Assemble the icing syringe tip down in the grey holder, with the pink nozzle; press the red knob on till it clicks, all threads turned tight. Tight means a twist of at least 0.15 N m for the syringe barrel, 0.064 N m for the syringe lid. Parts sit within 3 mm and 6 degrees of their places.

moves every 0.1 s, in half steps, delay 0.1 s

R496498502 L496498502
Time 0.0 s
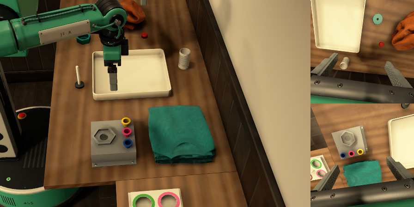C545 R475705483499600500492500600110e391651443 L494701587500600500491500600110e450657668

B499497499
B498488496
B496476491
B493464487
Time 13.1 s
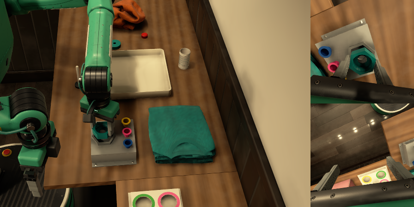C545 R442705395499600500509500600110e352651370 L466751466500600500408500539053e456680558

hold
hold
hold
L498500501
L500504500
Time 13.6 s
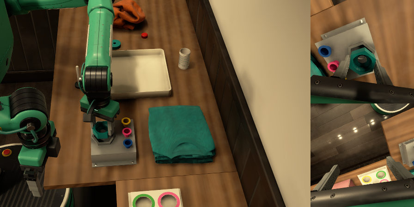C545 R442705395499600500509500600110e352651370 L466751466500600500408500539053e456680558

L502506499
L502508499
L502508499
L501508502
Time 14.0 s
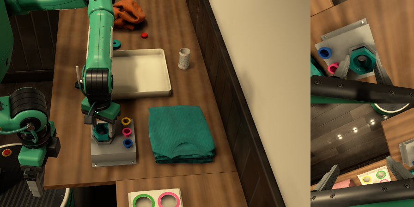C545 R442705395499600500509500600110e352651370 L467753466500600500408500539053e456681557

L499508503
L497510504
L499510503
L499508503
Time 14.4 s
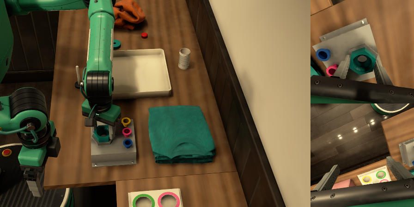C545 R442705395499600500509500600110e352651370 L467755466500600500408500539053e457682557

L498506501
hold
hold
hold
L497500504498500501514
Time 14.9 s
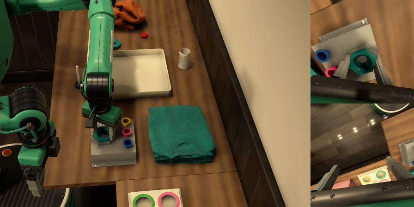C545 R442705395499600500509500600110e352651370 L467756466501600501408500539053e457683557

hold
hold
L498498501
L498492501
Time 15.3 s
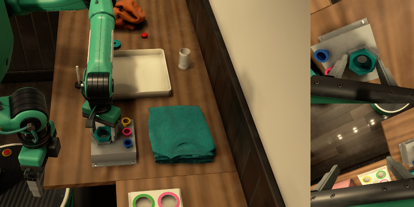C545 R442705395499600500509500600110e352651370 L467756466500600500408500539067e457683557

L498482501
L504468505500502500500
L517456507500504500500
L540456510500506500500
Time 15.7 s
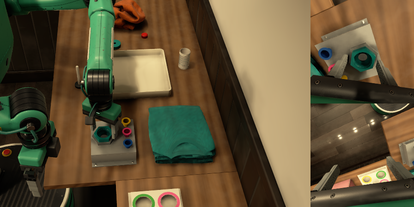C545 R442705395499600500509500600110e352651370 L469751466500600500409500540067e456681558

L566464513500510500500
L575480513500510500479
L566498513500508500500
L542512509500506500500
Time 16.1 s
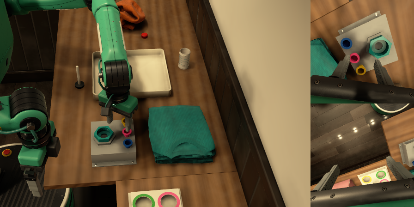C545 R442705395499600500509500600110e352651370 L483746468500600500411500546046e457682557

L518516505
L504514503
hold
hold
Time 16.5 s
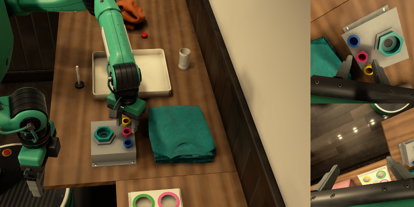C545 R442705395499600500509500600110e352651370 L486749469500600500412500547046e457684557

L496498502
hold
L496504502
L498512501
L498520501
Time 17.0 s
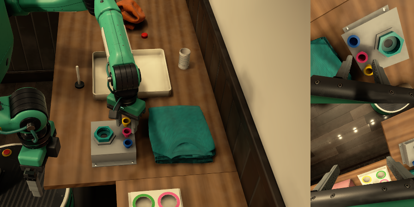C545 R442705395499600500509500600110e352651370 L486750468500600500412500547046e457685557

L498522501
L499516503
L499506503
hold
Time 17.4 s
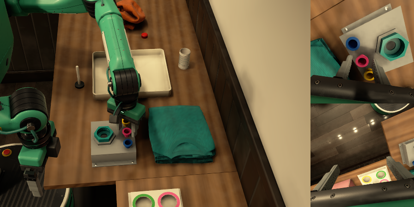C545 R442705395499600500509500600110e352651370 L486754468500600500412500547046e457687556

L496498502500500500479
hold
hold
L499498503500500500494
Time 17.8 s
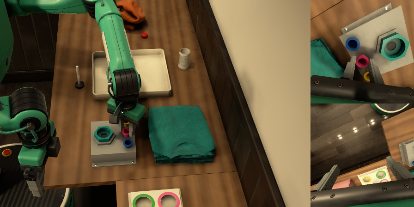C545 R442705395499600500509500600110e352651370 L486754468500600500412499547029e457687556

L499496503
L499486503
L496472502
L485452501
L471436499
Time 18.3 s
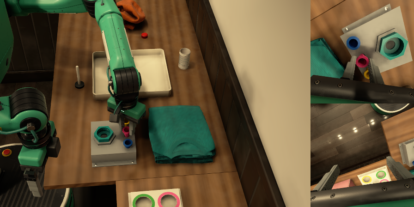C545 R442705395499600500509500600110e352651370 L485751468500600501412499547029e457684557

L445432497e489454505
L424444494
L424476494
L437512494
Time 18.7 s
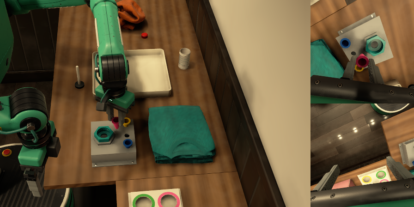C545 R442705395499600500509500600110e352651370 L473739467500600500412500547029e455675558

L465548497
L487568500
L496560502
L496536502
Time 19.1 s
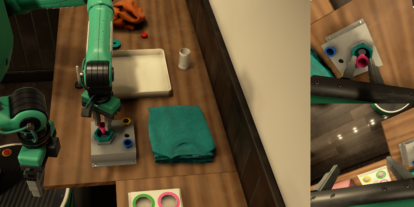C545 R442705395499600500509500600110e352651370 L467749466499600501412499547029e456681557

L496516502
L497504504499500498500
L499498503
hold
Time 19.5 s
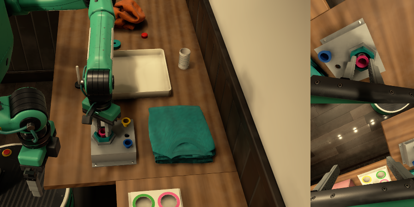C545 R442705395499600500509500600110e352651370 L467753466500600500412500547029e457682557

hold
hold
L497498504500500500514
hold
L499498503
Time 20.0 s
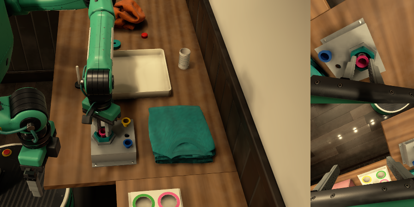C545 R442705395499600500509500600110e352651370 L467753466500600500412500547042e457682558

hold
L499490503
L500478504500498500500
L510466522500490500518
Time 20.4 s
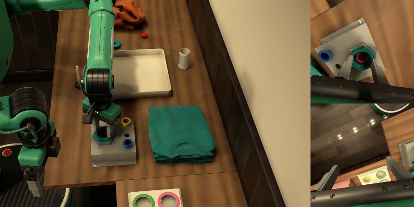C545 R442705395499600500509500600110e352651370 L467752466500600500412500547043e456681558

L528460549500482500500
L544460572498478501500
L553464588498474501500e503478572
L558470594500472500500
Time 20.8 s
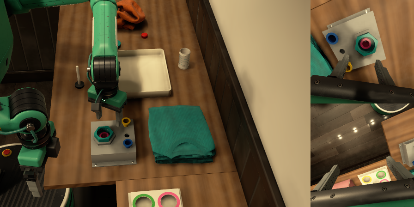C545 R442705395499600500509500600110e352651370 L474744477500600500406500535061e457676570

L559476596502472499500
L559482596500472500500
L562484597500470500500
L562486597500470500500
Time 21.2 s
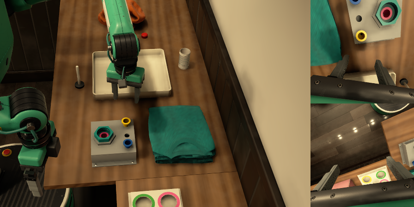C545 R442705395499600500509500600110e352651370 L487740497500600500401500515061e457675586

L560488598502472499500
L560490598502472499500
L560490598500472500500e489500552
L560492598500472500500
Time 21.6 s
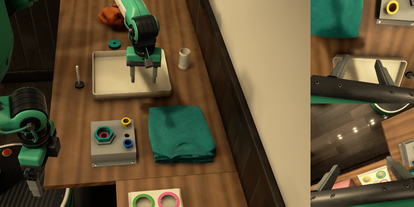C545 R442705395499600500509500600110e352651370 L501738517500600500400500493061e455675599

L562492597499472498500
L562494597499472498500
L560496598500472500500
L560500598500472500500
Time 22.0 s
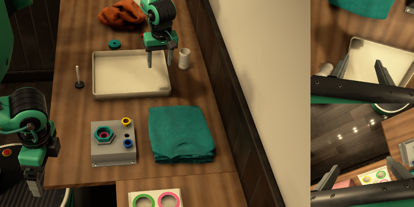C545 R442705395499600500509500600110e352651370 L514736537500600499404500473061e453676609

L560502598500472500500
L559504596502472499500
L561506595502470499500e502514504
L556512589500472500500e505516497
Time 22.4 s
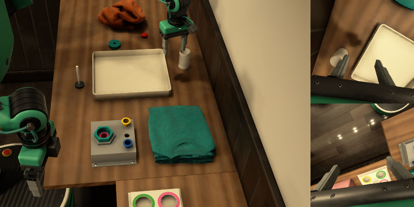C545 R442705395499600500509500600110e352651370 L528737557500600500411500454061e452679612

L548518577500476500500e506522495
L532524553500484500500e507522492
L515526526501492497500
L502520508
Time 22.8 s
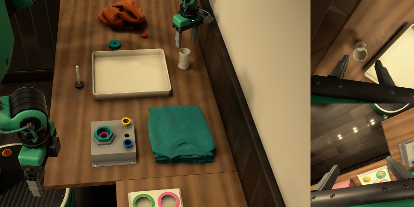C545 R442705395499600500509500600110e352651370 L537742571499600499420499441061e453683613

hold
L495510503501500502500
hold
hold
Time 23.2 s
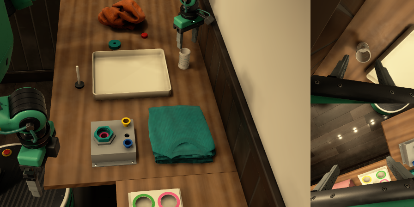C545 R442705395499600500509500600110e352651370 L537743571501600499420500440061e453683613

L479494501502506504500
L462482500502514504500
L459478498503524501500
L465482497502538499500
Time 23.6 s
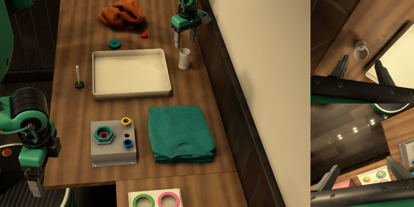C545 R443705395499600500509500600110e352651370 L533741571500600499416500446061e451681618

L479492499500564500500
L492498502500590500500
L498500501500604500500
L498500501500608500500e505506493
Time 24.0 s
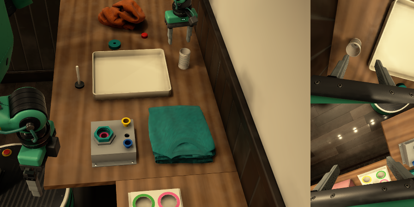C545 R442705395499600500509500600110e352651370 L530740570500600500400500495061e450682620

L496498502500608500500
L496496502500604500500
L496498502500590500500
L501500502500574500500
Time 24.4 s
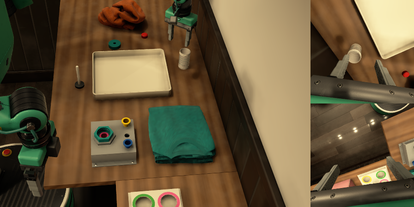C545 R442705395499600500509500600110e352651370 L530739570500600500424500565061e450684620

L513512505500556500500
L527522505500544500500
L531524505499536498500
L526520503499532498500
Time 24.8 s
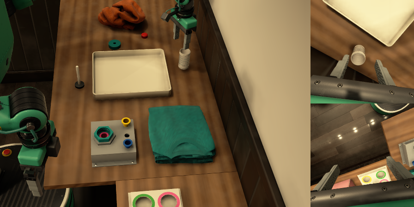C545 R442705395499600500509500600110e352651370 L534743571499600500455500589061e453687616

L512510503502520499500
hold
hold
hold
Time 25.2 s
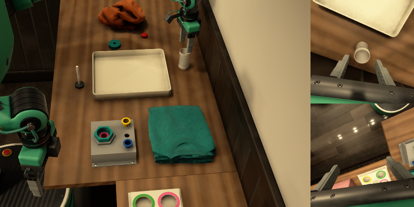C545 R442705395499600500509500600110e352651370 L536745571500600500466499594061e454688614

L499508503
L499518503
L498530501
L498536501
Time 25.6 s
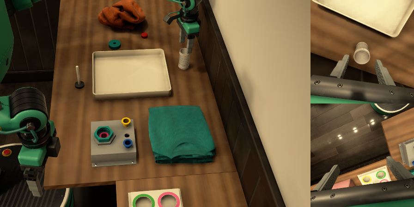C545 R442705395499600500509500600110e352651370 L537748571500600500466499594061e454690614

L499540503
L499540503
L498532501
L496522502
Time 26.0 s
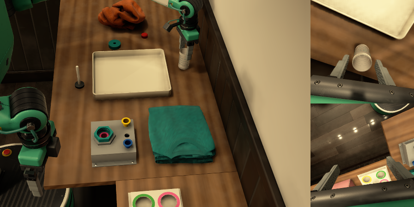C545 R442705395499600500509500600110e352651370 L537756571500600501466499594061e454694615

L496510502
hold
L498498501
L498498501497500499477
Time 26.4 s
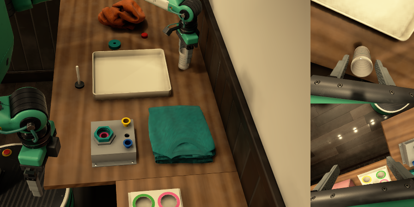C545 R442705395499600500509500600110e352651370 L537758571500600500466499594061e454695615

hold
L496498502500500500500
hold
L498492501500498500500
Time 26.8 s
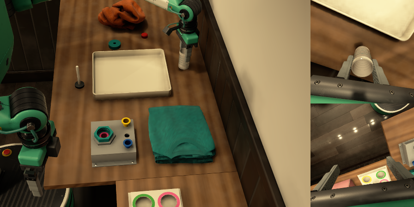C545 R442705395499600500509500600110e352651370 L536758571500600500466500594042e454695615

L497480499500496500493
L490460489500488500504
L477444471500478500500e496468495
L464438453500468500500e495458494
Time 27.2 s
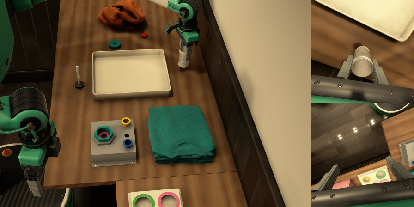C545 R442705395499600500509500600110e352651370 L536753569500600500460500592042e454691615

L453440434500464500500
L445450422500462500500
L442460417500462500500
L442468415498460501500
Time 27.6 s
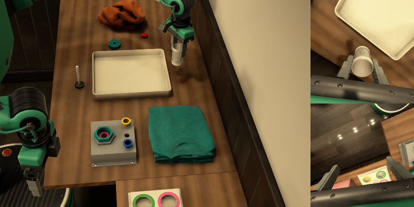C545 R442705395499600500509500600110e352651370 L526742555500600500438500578042e453683613

L442472415498460501500
L439476414498460501500
L439476414500460500500e505474460
L441480413500460500500e506474453
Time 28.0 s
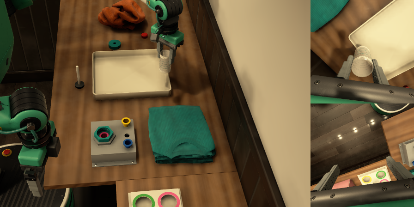C545 R442705395499600500509500600110e352651370 L513736536500600500418500557042e454677607

L441482413498462501500e507476450
L441486413498462501500
L439488414498460501500
L439490414500460500500
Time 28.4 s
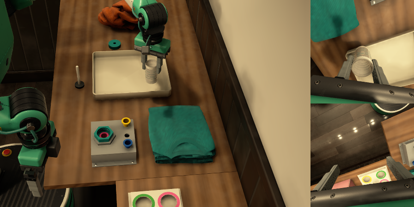C545 R442705395499600500509500600110e352651370 L501733517500600500405500531042e455672597

L438490412500460500500
L437492410498460501500
L438492412498462501500e498480430
L439496414500462500500
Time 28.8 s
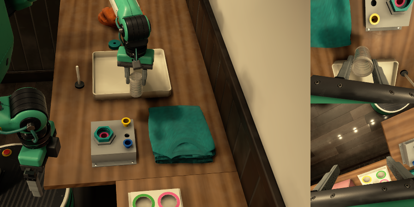C545 R442705395499600500509500600110e352651370 L488732498500600500400500503042e455668583

L441498413500460500500
L440502411498460501500
L440504411498460501500
L444510420500464500500
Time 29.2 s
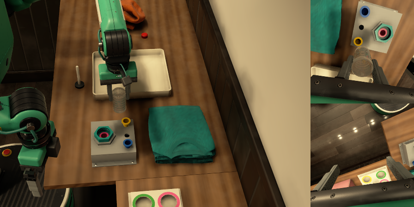C545 R442705395499600500509500600110e352651370 L476732479500600500403500474042e453665567

L453516434499470498500
L465522455499478498500
L482524480498486501500
L494520496
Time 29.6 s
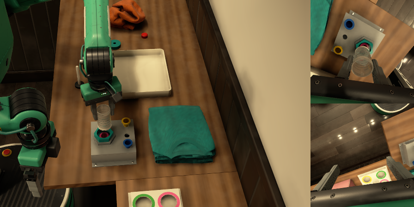C545 R442705395499600500509500600110e352651370 L467736466500600500410500455042e451666557

hold
hold
hold
hold
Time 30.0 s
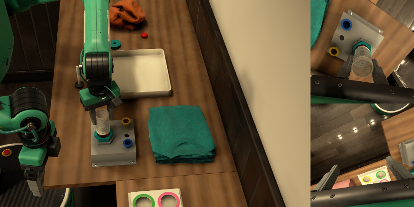C545 R442705395499600500509500600110e352651370 L467738466499600500411499454042e451667557

L499498503
L500502504
L500506504
L499508503
